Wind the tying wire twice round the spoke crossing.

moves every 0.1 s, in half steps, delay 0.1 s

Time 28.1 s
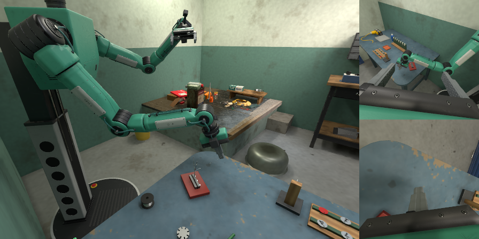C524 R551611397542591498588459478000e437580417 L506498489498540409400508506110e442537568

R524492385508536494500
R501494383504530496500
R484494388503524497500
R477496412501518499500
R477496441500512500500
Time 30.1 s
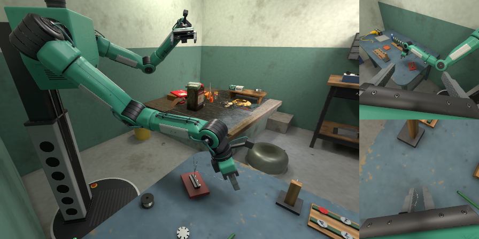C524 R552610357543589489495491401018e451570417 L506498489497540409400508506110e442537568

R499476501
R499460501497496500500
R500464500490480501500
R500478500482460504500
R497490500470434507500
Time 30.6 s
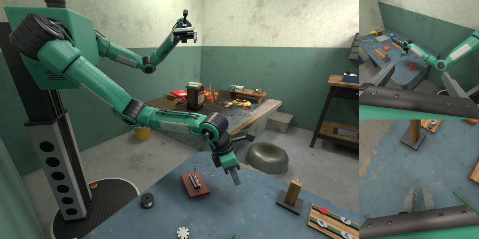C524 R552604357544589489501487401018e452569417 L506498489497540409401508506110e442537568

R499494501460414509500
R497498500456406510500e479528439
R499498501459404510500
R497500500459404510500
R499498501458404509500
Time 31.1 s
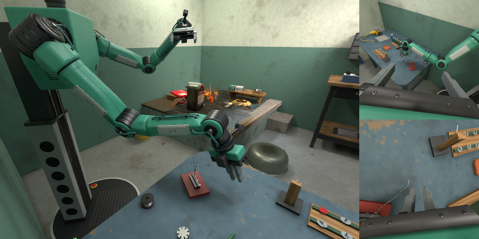C524 R552603358543590489569460440018e446576404 L506498489497540409401508506110e442537568

R499498501458404509500
R499496501459404510500
R499496501459404510500e488500424
R499498501459404510500
R499498501459404510500
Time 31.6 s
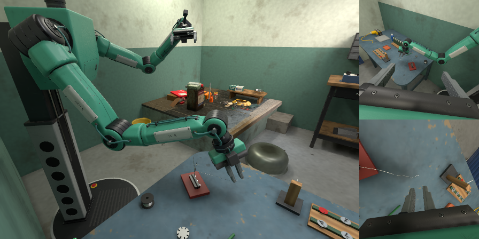C524 R553603359542590490587463533018e441579386 L506498489497540409401508506110e442537568

R500496503459404510500
R500496503460404509500
R499496501460404509500
R499496501459402510500
R500494503459402510500
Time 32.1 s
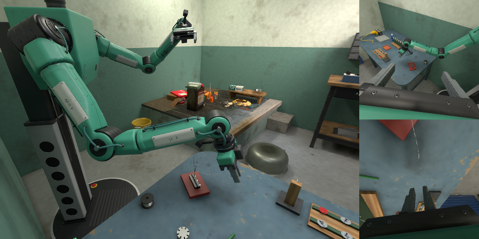C524 R553603360541591490526499597018e438576368 L506498489497540409400508506110e442537568

R500494503460404509500
R500496503460404509500
R499496504460404509500
R499496504460404509504
R500494503460402509500
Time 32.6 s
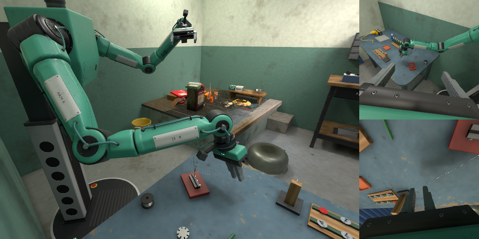C524 R553603361540591490440534573018e439568352 L506498489497540409400508506110e442537568

R500494503460402509509
R500496503460404509500
R499496504460404509506
R499494504460402509500
R499496504460402509500
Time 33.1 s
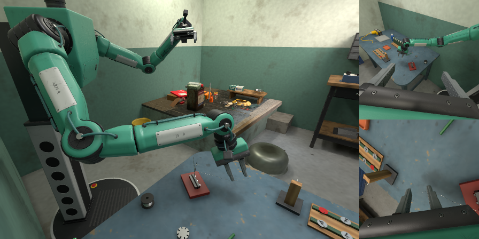C524 R554603361540591491409538483036e441557341 L506498489497540409400508506110e442537568

R499496504460402509500
R499496504462406507500
R500496503469424506500
R500496503476444504503
R497496503487470501500
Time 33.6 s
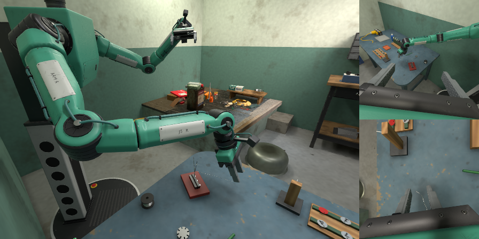C524 R554603362540591491455511411036e443549336 L506498489497540409400508506110e442537568

R497496503497490500500
hold
hold
hold
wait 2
R496504507494482506500
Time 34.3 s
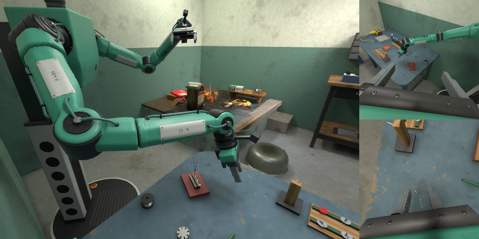C524 R554603362540591491468505405039e444548335 L506498489497540409400508506110e442537568

R496512513489464511500
R497524517484454513500
R496532516484452513492
R494534511490466510500
R496530504496484504469
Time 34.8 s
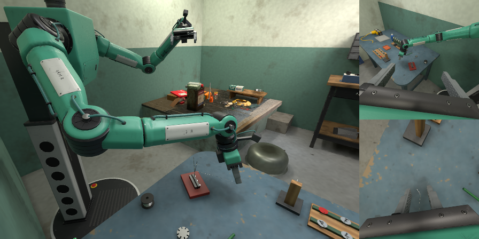C524 R554608365534594493498493400031e447547337 L506498489498540409400508506110e442537568

R496516501499494501500
hold
hold
R499498501
hold
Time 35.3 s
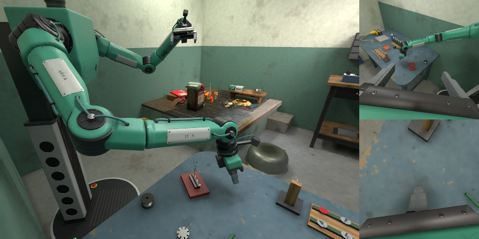C524 R553613365532595494506491401000e448548339 L506498489497540409401508506110e442537568

hold
hold
R494496492504518499500
R491496483511540497500
R489494475520564494500
R484492468524580493500
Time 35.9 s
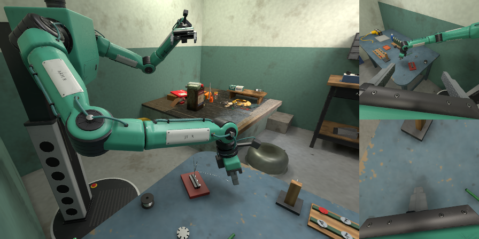C524 R553613364532595493492496400000e447548338 L506498489497540409400508506110e442537568

R481490465527588493500
R477492466525590491500e473524496
R474490466524590490500
R473490468524590490500
R472488469523590489500
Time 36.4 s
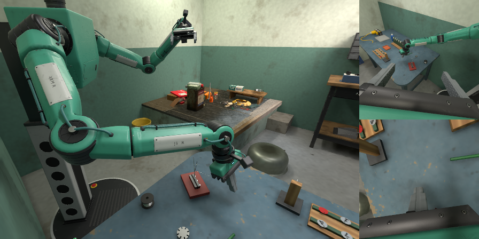C524 R548611354533594491424521438000e439553335 L506498489497540409400508506110e442537568

R469492472521592487500
R465492473518592484500
R462494476515592484500
R460496478514592483500e470538518
R457498480513590482500
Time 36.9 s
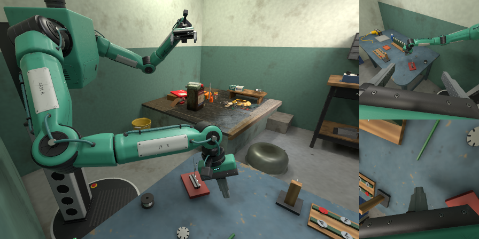C524 R540609347535592481410538520000e429559333 L506498489497540409401508506110e442537568

R453500482510590482500
R450500485508592483500
R445500487510592484500
R436498490510592484500
R425498496510594487500
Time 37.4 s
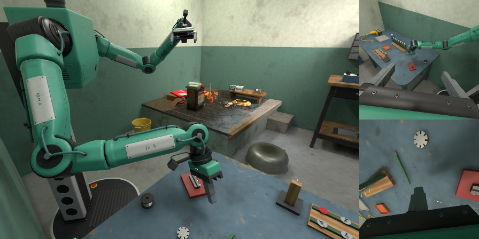C524 R527610342527590465465543583000e421570340 L506498489497540409400508506110e442537568

R412498503511592491500 L496498501
R404498517514584491500
R400498530514576491500
R403498544516566487500e442550564
R413500557514558480500
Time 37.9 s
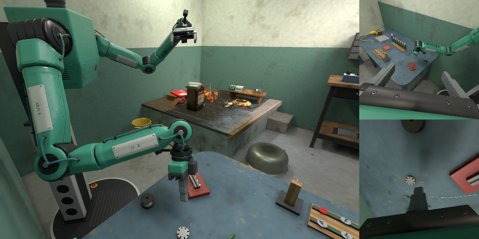C524 R504610344507593464541530586000e409582352 L506498489497540409401508506110e442537568

R424500571514552474500
R435498582515546470500
R449500591518538470500
R462500598520530474500
R478498602520514480500
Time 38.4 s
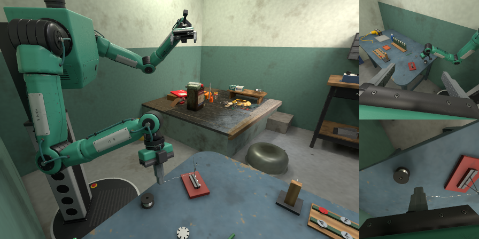C524 R485610363516595475580502560000e389593374 L506498489497540409401508506110e442537568

R492498605520500486500
R509500605516490490500e495504545
R523500602514484491500
R540498593514490494500
R554498587514502494500
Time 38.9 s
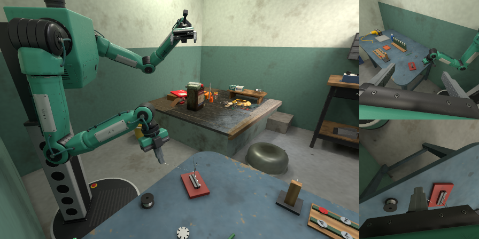C524 R485610391529595491579482558000e383596391 L506498489497540409401508506110e442537568

R570498578517522494500
R578498563521538496500
R588498548524554496500
R593496534525564494500
R598496518525568494500e582474556
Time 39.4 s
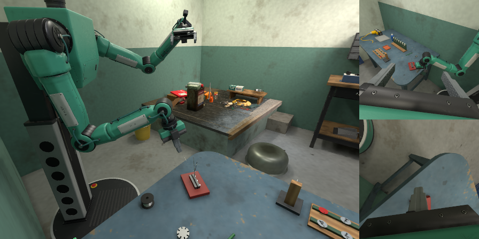C524 R505609410532595500590469532000e400594411 L506498489498540409400508506110e442537568

R598496501525570494500e586474521
R598496481524568496500e586472515
R595496467521562496500e586466518
R590498454518558496500
R582498440517554494500
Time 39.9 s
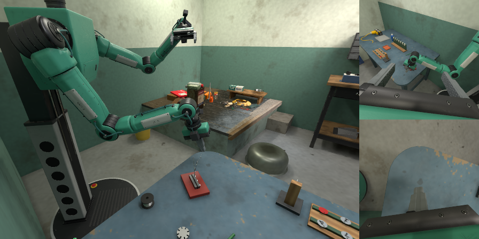C524 R532609408537593501588466468000e423586420 L506498489498540409400508506110e442537568

R570496423514548494500
R559496412513544496500
R545496404510540496500
R529496399508536497500
R511496395506532497500e530488456
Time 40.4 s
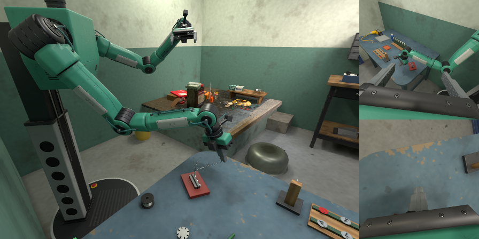C524 R550608388539592497564470429000e440578416 L506498489498540409400508506110e442537568

R495496400504530499500e518496456
R487496419504524499500
R486496446501516499500
R490498476500508500500
R494498492
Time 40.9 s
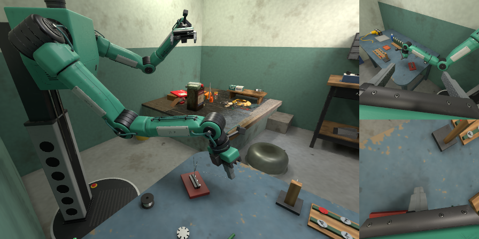C524 R550608365539592492544473414000e444577408 L506498489498540409400508506110e442537568

hold
hold
hold
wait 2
R499498501500500500518
hold
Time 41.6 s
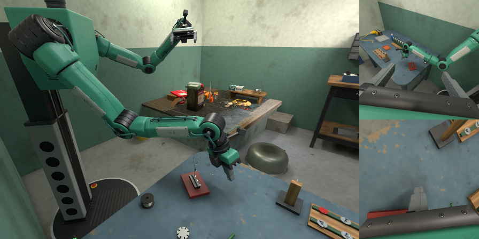C524 R550608364539592491543473414000e444577407 L506498489497540409401508506110e442537568

hold
hold
hold
R497480500
R497456500500500500522
R497426500
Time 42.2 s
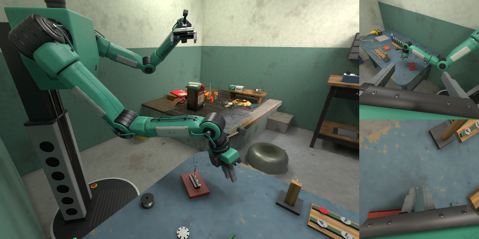C524 R550607364539592492543474414018e444577408 L506498489497540409400508506110e442537568

R492404500500500500540
R484390501500498500535
R479388504500498500540e524480501
R477408506500500500535e520484500
R479434504e516486501
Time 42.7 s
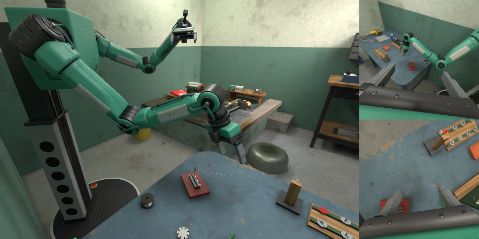C524 R546582365539592492544473414096e449573409 L506498489497540409401508506110e442537568

R486464503
hold
R497496500
hold
hold
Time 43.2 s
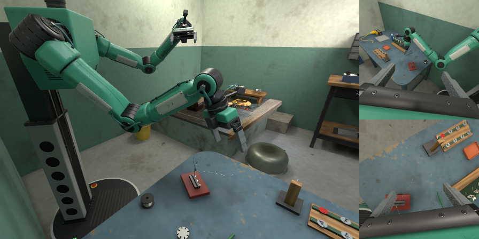C524 R544573366539592492544474414110e451571410 L506498489497540409401508506110e442537568

hold
hold
hold
hold
hold
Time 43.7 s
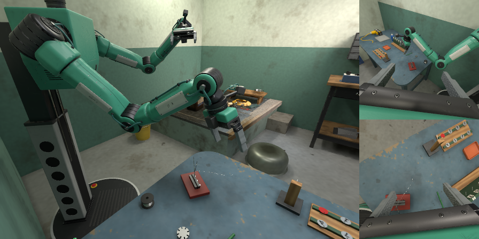C524 R543573366539592492544474414110e451571410 L506498489497540409401508506110e442537568

done
